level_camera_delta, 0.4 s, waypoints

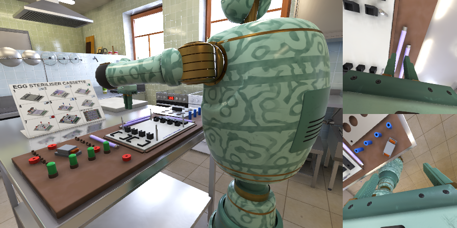R 297 82 1044, 0 100 0, 83 0 56, 110. L -237 195 898, -1 100 -1, -77 0 64, 20. Base. Camera 323, -1 26 97, 100 3 0

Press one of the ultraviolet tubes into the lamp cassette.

R500500500500500500500 L500500499501498500500 B502499490
